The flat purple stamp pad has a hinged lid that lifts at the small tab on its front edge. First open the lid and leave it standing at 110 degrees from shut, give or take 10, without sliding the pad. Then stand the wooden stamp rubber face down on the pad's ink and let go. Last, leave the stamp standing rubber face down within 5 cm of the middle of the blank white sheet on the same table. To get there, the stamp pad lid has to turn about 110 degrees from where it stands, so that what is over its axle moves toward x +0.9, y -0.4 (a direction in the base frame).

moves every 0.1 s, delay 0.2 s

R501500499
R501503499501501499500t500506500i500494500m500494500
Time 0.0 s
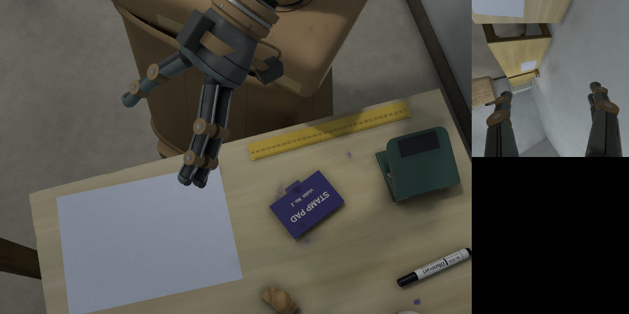C572 R485616294443550435557467425106t500437622i510562623m490562623e520573381

R500506499502502498500t500512500i500489500m500489500
R500506499t500511500i500489500m500489500
Rt500510499i500490499m500490499
R501501499500500499500t500507499i500490499m500490499
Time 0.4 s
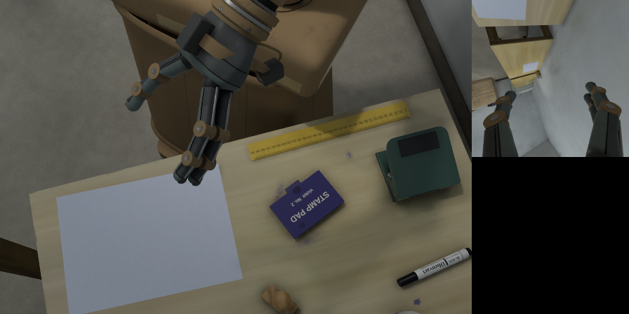C572 R485618294443552436555467423091t500447623i510552624m490552624e520573380

Rt500506500i500489500m500489500
Rt500505500i500488500m500488500
Rt500506500i500488500m500488500
Rt500507500i500495500m500495500
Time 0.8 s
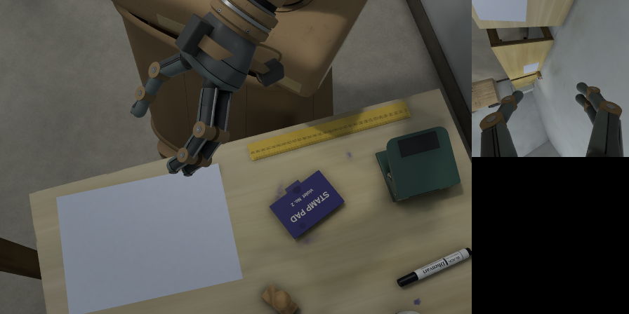C572 R485618294443552436555466423072t500454622i510540623m490540623e520573381

Rt500508500i500495500m500495500
R501501498t500509500
Rt500501500i500496500m500496500
R501500498t500512499i500487498m500487498
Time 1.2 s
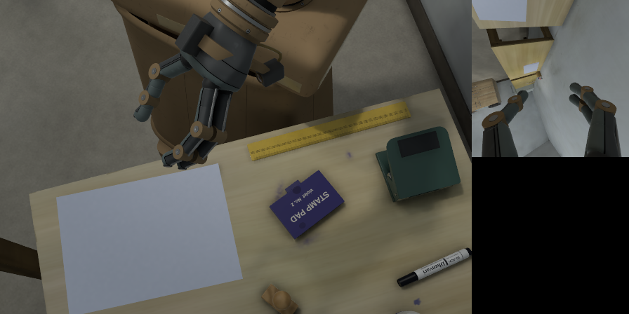C572 R485618294443552436555466423056t500463622i510533623m490533623e520573380

Rt500503500i500499500m500499500
Rt500510498i500495499m500495499
Rt500498500i500506501m500506501
R500504499501501499500
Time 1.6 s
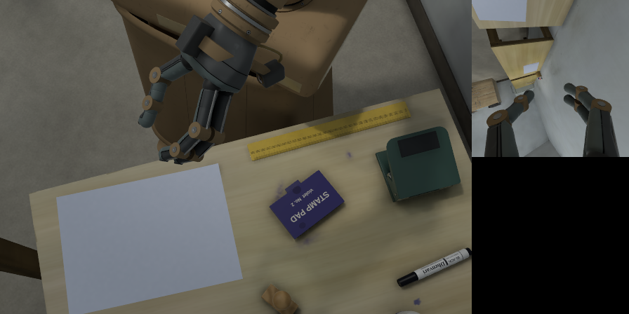C572 R485618294443552436555466423043t500470622i510527623m490527623e520573380

R499512501503503496500
R499523503505506492500
R500534506508510488500
R501544511511513483500
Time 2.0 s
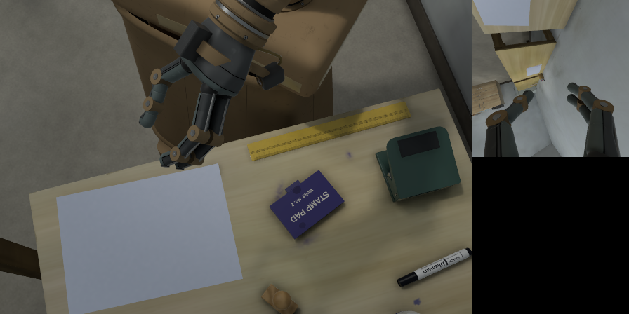C572 R484622295443556440551466421049t500468622i510531623m490531623e520572379

R504551516513517479500
R509557521514520476500
R515560525515523474500
R522560528517527471500
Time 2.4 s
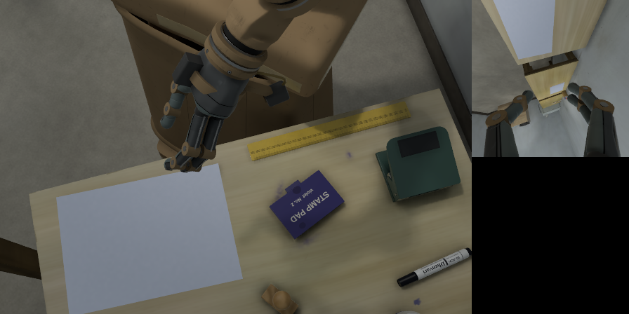C572 R485642301451579463523471407049t500468622i510531623m490532623e519573370

R530558530517530469500
R538553528516532469500
R543547525516535469500
R546540518515537469500
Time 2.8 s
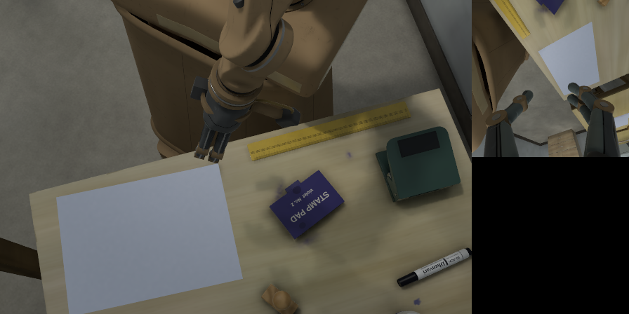C572 R499671316488599504468499405050t500468622i510532623m490532623e514578351

R545533510513538470500
R542527502512539473500
R537523495511539476500
R530520489509537479500
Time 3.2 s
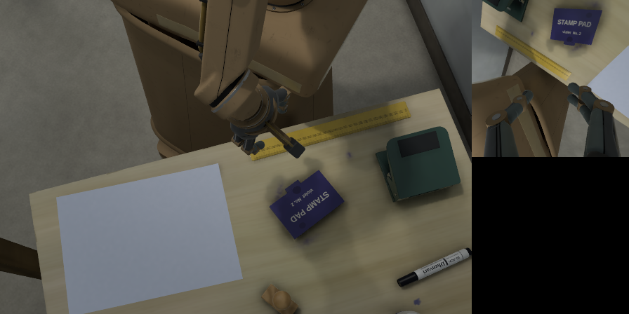C572 R519686322537591518430540440050t500468622i510532623m490532623e507588337

R522518486508535482500
R514517484507533486500
R509516484506529489500
R505515487504524492500
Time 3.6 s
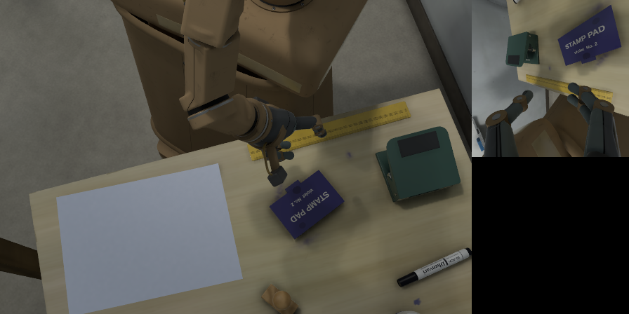C572 R530694317565576501425565488050t500468622i510532623m490532623e499601330

R502512490503519495500
R500508492503514497500
R500505495502508498500
hold
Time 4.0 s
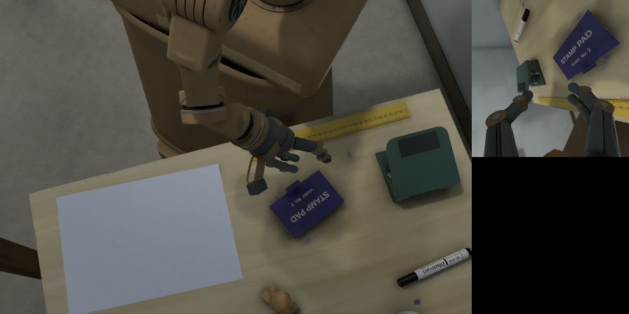C572 R531699312570570487431571512050t500468622i510532623m490532623e496607328

hold
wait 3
R501500500
hold
hold
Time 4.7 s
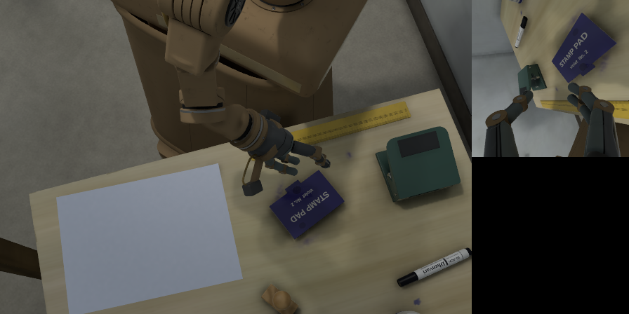C572 R531700312570569484432572515050t500468622i510532623m490532623e495608328

R500506500
R500513501
R500519500
R500524500
R499526500
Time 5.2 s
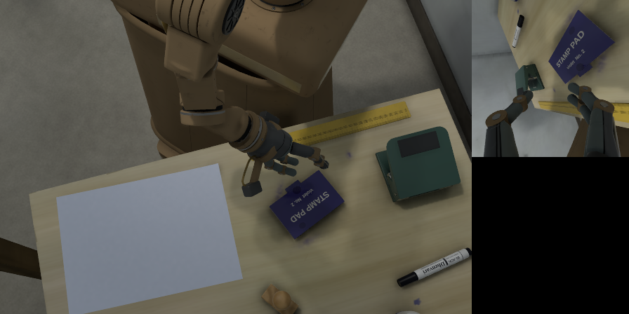C572 R531705312571569484433572515050t500468622i510532623m490532623e494613326

R499525500
R501520497
R504513495
R504506494
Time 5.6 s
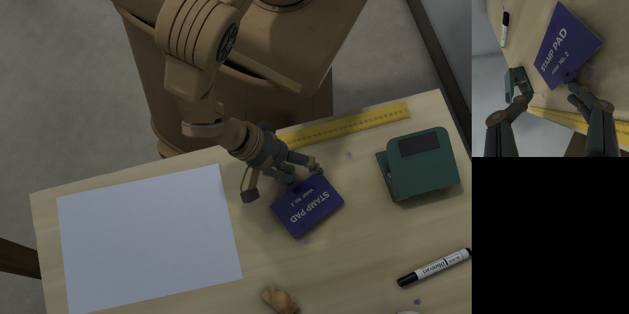C572 R530715312571569485433573515050t500468622i510532623m490532623e493623325

R504499495
R503494496
R502491497
R502487498
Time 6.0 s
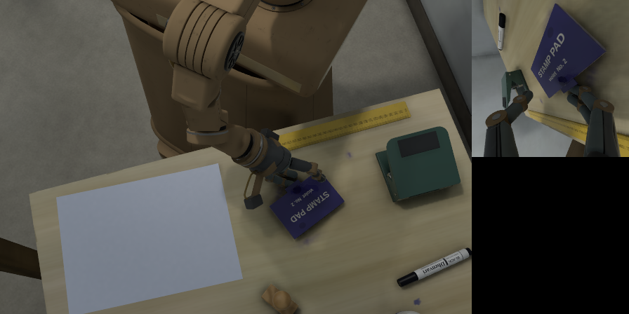C572 R532716310570569484432572515049t500468622i510532623m490531623e495623324

R503484497
R505480493
R507478490
R510478487
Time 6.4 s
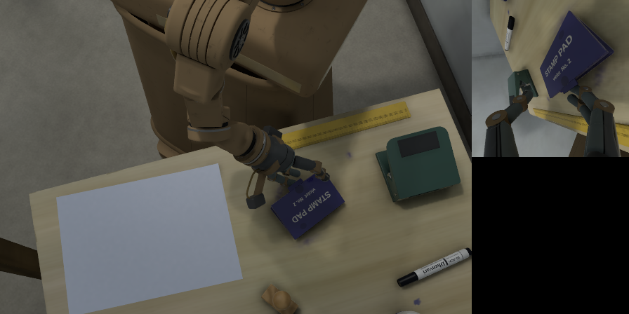C572 R533709308570570484432572515050t500468622i510532623m490531623e497617324

R512480484
R514483482
R515486480
R516492479
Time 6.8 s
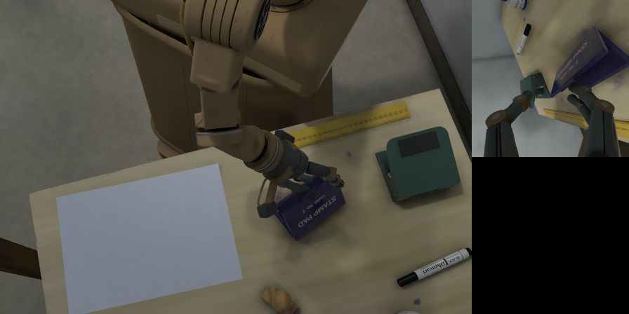C572 R538700302570570485432572516050t500468622i510532623m490531623e503609324

R516497478
R514502480
R512505483
R509506488
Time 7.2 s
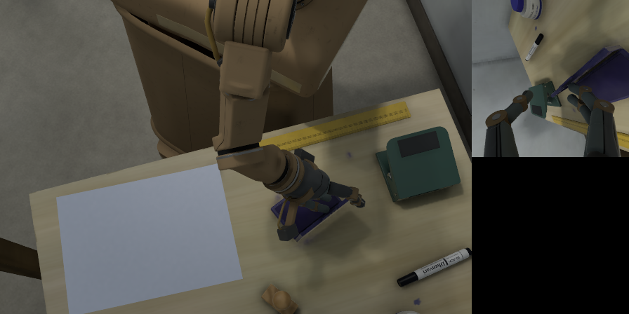C572 R544698293570570485432572515050t500468622i510532623m490531623e509610322

R505505492
R500499499
R497491505
R495480507
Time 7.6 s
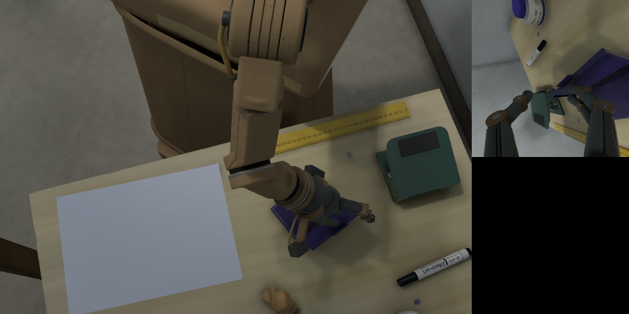C572 R546700290570569485432572515050t500468622i510532623m490531623e510612321

R496472506
R498475503
R500483501
R501492500
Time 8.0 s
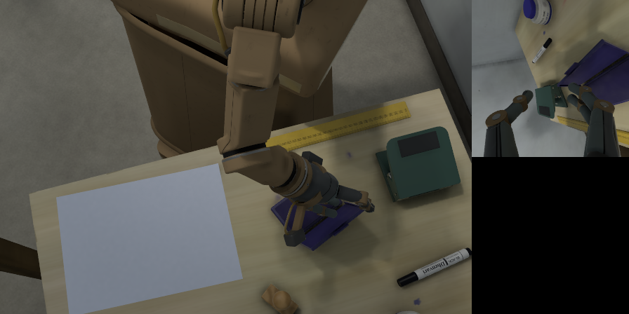C572 R545689292570569484432572515050t500468622i510532623m490531623e510603325

hold
hold
R497500497496500501500
R493500493491501503500
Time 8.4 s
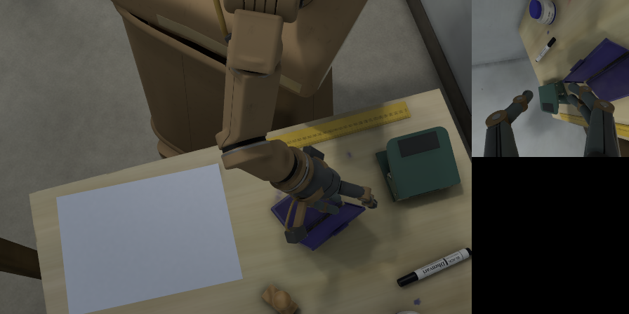C572 R545687292570569484432572515050t500468622i510532623m490531623e510601326

R488500487485501506500
R484500483479501509500
R481501481477501513500
R480501480478501516500
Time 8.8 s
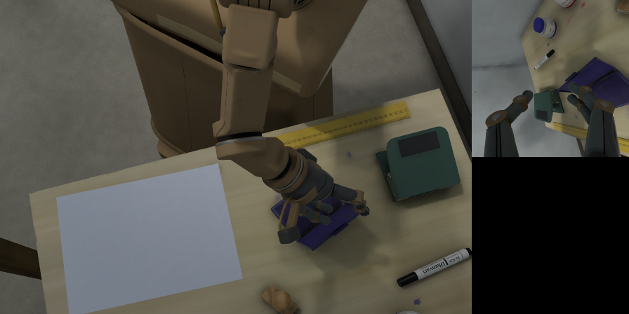C572 R540687288566570471428569504050t500468622i510532623m490531623e509600327

R480502479480501518500
R481506479482502520500
R481511479484502522500
R481515478486501523500
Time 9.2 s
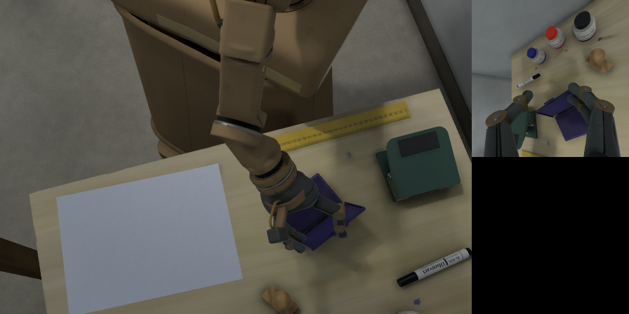C572 R530689278546570446412545484050t500468622i510532623m490532623e509599328

R482520479488501523500
R484522481491501522500
R489517486495501517500
R494511491498501511500
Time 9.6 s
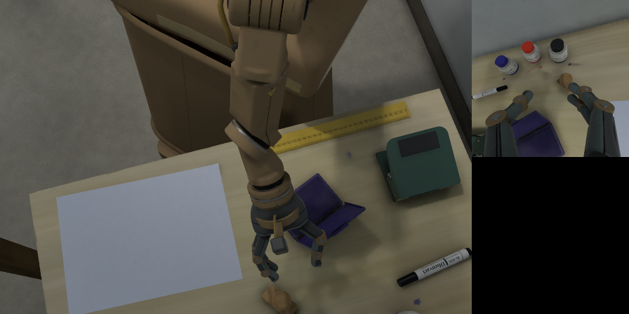C572 R522697269522570433403511480050t500468622i510532623m490532623e512606323

R497505496499501506500
hold
hold
R501500499
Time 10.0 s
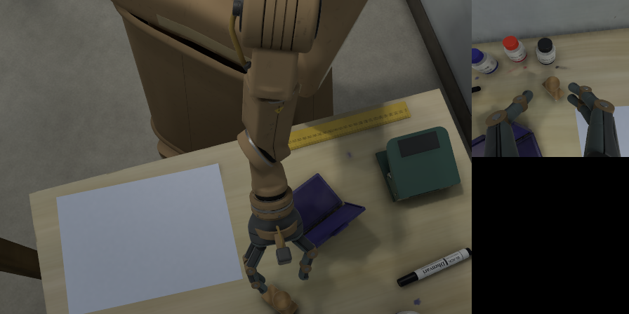C572 R519700266514571431402500480050t500468622i510532623m490532623e514609322

R501501498
R501506495
R501511492
R502515489
R502518487
